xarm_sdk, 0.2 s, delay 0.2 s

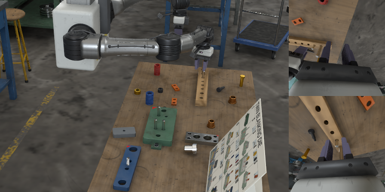R 555 114 110, 0 0 -100, -97 26 0, 28. L 423 277 208, 0 0 -100, 0 100 0, 34. Base. Camera 547 -1825 1003, -12 87 -49, 99 15 3
right.set_servo_cartesian([554.7, 114.0, 110.0, -179.9, -0.2, -104.8])
right.set_gripper_position(253)
left.set_servo_cartesian([423.4, 276.9, 207.7, -179.9, -0.2, -180.0])
left.set_gripper_position(304)
base.move(0.0, 0.0, 0.0)

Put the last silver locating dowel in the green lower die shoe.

right.set_servo_cartesian([569.8, 146.4, 108.4, -179.6, 0.0, -104.7])
left.set_servo_cartesian([423.3, 276.7, 207.4, -179.8, -0.2, -180.0])
base.move(-0.1, 0.1, 0.0)
